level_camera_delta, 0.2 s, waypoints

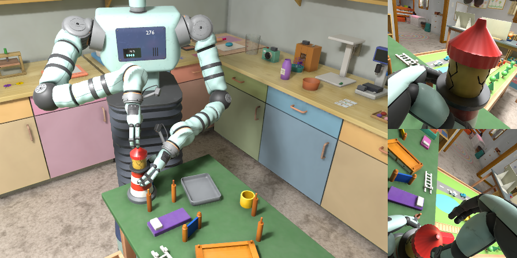R -175 543 884, 0 100 0, 2 0 -100, 52, tips 13 9 105, 18 72 106, 3 74 105. L -173 681 885, -81 57 -11, -13 0 99, 76, tips 13 5 104, 18 -83 106, 3 -84 105. Base. Camera 1512, 0 49 87, 100 -1 0

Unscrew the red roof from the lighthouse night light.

R500523500500515500511t499493499i500505499m500503500 L500499500500500500499t500500500i500500500m500500500 B500500500
